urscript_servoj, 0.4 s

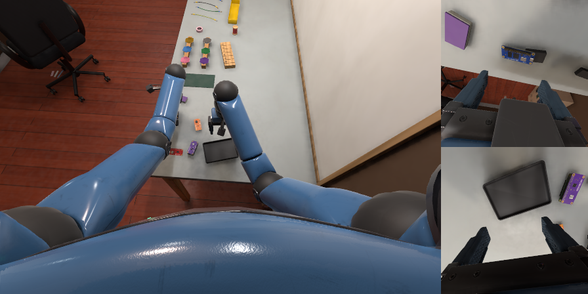R joints -23 20 96 0 -115 23, 503 -34 893, 0 0 -100, 0 100 0, 94. L joints -7 40 51 -20 -93 -86, 655 219 845, 1 35 -94, -100 4 1, 94. Torso joints 680. Camera 92 -2 1585, 43 -2 -90, -4 -100 0
servoj([-0.4047, 0.3429, 1.6671, -0.0002, -2.0089, 0.4047]) # right
rq_move(0) # right
servoj([-0.1277, 0.6921, 0.8883, -0.3526, -1.6150, -1.4932]) # left
rq_move(0) # left
set_torso([0.680])

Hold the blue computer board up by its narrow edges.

servoj([-0.1213, 0.7053, 0.7796, -0.3247, -1.5143, -1.4664]) # left
rq_move(49) # left
